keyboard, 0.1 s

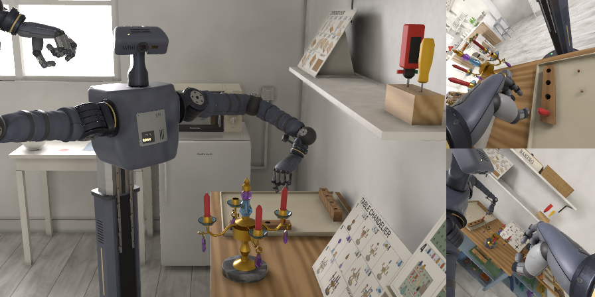R -426 140 1343, 32 94 10, 90 -34 27, 13, tips 18 27 107, 18 67 108, 6 43 74, -10 40 66, -22 39 60. L 233 650 1821, 0 100 -1, 81 0 58, 19, tips 15 -23 125, 15 -71 125, 6 -44 74, -10 -40 66, -22 -39 60. Base. Camera 829, 0 26 97, 100 -1 0

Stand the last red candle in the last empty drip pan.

R> x1 L> d4 f13 w5
